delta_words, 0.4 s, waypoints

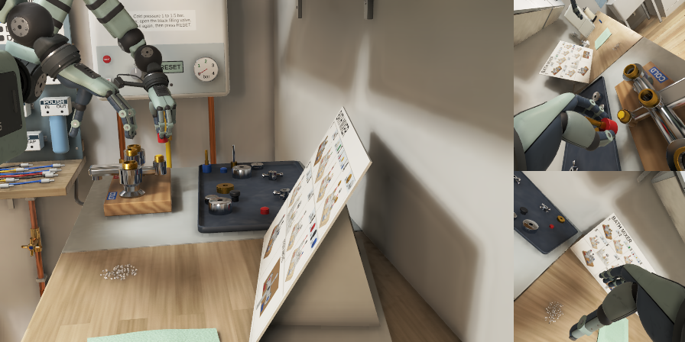R -264 185 963, 0 100 0, 100 0 -5, 81, tips 13 -10 103, 18 89 104, 3 90 105, -11 90 102. L -242 280 1424, 1 100 0, -49 0 87, 19, tips 13 -23 104, 20 -54 106, 5 -55 106, -8 -36 47. Base. Camera 433, -1 26 97, 100 2 0

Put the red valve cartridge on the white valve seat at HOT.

R left 3 up 1 tipaway 0 L left 3 up 1 tipaway 0 close 14t501488497i499506499m500507498r500501501 B474476601
